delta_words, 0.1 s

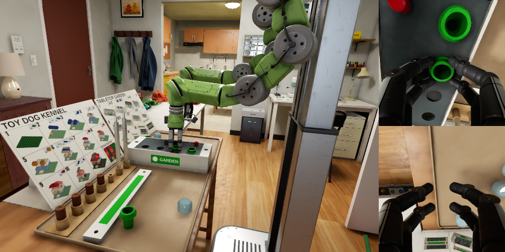R -6 326 1243, 0 100 0, -25 0 -97, 24, tips 18 -20 146, 18 20 147, -18 20 147, -18 -20 146. L -47 360 884, 0 100 0, 1 0 -100, 20, tips 19 17 146, 18 -19 147, -18 -17 146, -18 18 146. Base. Camera 453, 1 29 96, 100 -3 0

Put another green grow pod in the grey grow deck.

R right 0 open 1t500501500i500500500m500500500r500500500 L up 1 open 3t499506500i500497499m500495500r500504500 B500500500
